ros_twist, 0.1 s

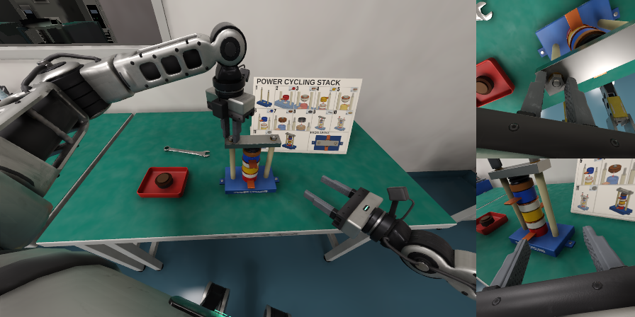R 411 -108 130, 57 81 -17, 82 -57 0, 68. L 449 149 218, 0 0 -100, -35 -94 0, 25. Base. Head 17 46. Camera 117 24 491, 66 21 -72, 30 -95 0

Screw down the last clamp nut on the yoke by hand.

right_twist: {linear: {x: 0.000, y: 0.000, z: 0.000}, angular: {x: 0.00, y: 0.00, z: 0.00}}
right_gripper: {position: 0.068}
left_twist: {linear: {x: 0.000, y: 0.000, z: 0.000}, angular: {x: 0.00, y: 0.00, z: 2.04}}
left_gripper: {position: 0.025}
cmd_vel: {linear: {x: 0.000, y: 0.000}, angular: {z: 0.00}}
head: {pan: 0.00, tilt: 0.00}
